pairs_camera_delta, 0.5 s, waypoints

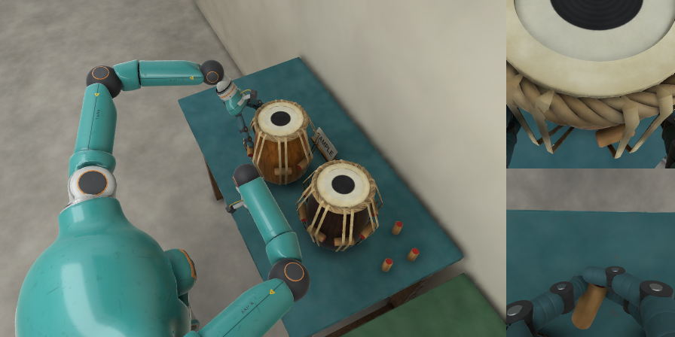R 15 151 1229, 14 55 82, -47 -70 54, 5, tips 0 -11 143, 12 1 141, -12 21 147. L 14 -137 1264, 58 61 55, -33 79 -52, 126, tips 0 75 146, 12 -74 147, -12 -74 147. Base. Camera 1919, -7 -58 -81

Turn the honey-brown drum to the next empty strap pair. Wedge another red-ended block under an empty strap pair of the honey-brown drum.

R: position x=-12 y=+1 z=-26 rotation rx=-7.9 ry=-10.4 rz=-34.9 grip=-5 thumb thumb_x=+0 thumb_y=+3 thumb_z=-1 index index_x=+0 index_y=+6 index_z=+3 middle middle_x=+0 middle_y=-15 middle_z=-5 | L: position x=+0 y=+0 z=+0 thumb thumb_x=+0 thumb_y=-1 thumb_z=+0 index index_x=+0 index_y=+0 index_z=+0 middle middle_x=+0 middle_y=-1 middle_z=-1 | base forward=+0 left=+0 turn_left=+0.0
